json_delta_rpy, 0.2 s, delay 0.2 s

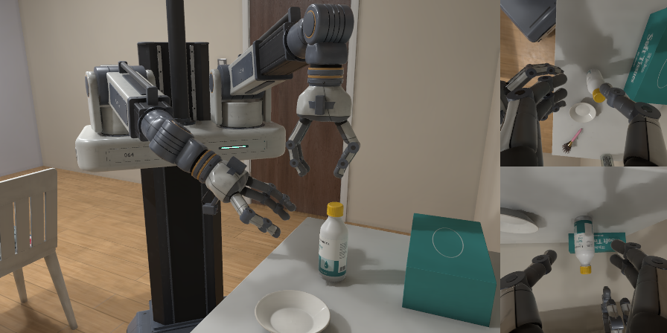R 598 91 98, 48 70 -53, -82 57 0, 76, tips 0 -47 145, 12 46 147, -12 46 146. L 594 173 185, 0 0 -100, 62 79 0, 46, tips 0 32 145, 12 -31 147, -12 -31 146. Camera 1213 -144 377, -92 27 -27, 29 96 -1

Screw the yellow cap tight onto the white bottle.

{"done": true}
